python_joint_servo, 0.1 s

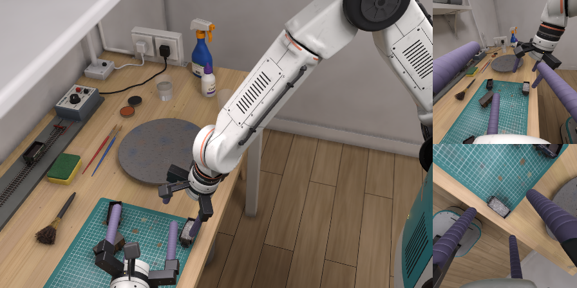R joints 146 -7 24 110 -33 -27 155, 602 -44 914, 32 0 -95, 95 0 32, 102. L joints 127 52 29 107 63 -51 61, 636 117 1044, 30 -95 -7, -95 -31 7, 116. Torso joints 692. Camera 325 555 1767, 23 -68 -69, -95 -30 -2
right.servo_j([2.551, -0.115, 0.415, 1.919, -0.582, -0.476, 2.699])
right.gripper.move(0.102)
left.servo_j([2.217, 0.912, 0.512, 1.859, 1.106, -0.885, 1.058])
left.gripper.move(0.116)
torso.move(0.692)

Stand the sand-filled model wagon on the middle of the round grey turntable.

right.servo_j([2.520, -0.136, 0.399, 1.903, -0.604, -0.438, 2.704])
left.servo_j([2.218, 0.913, 0.512, 1.860, 1.105, -0.885, 1.059])
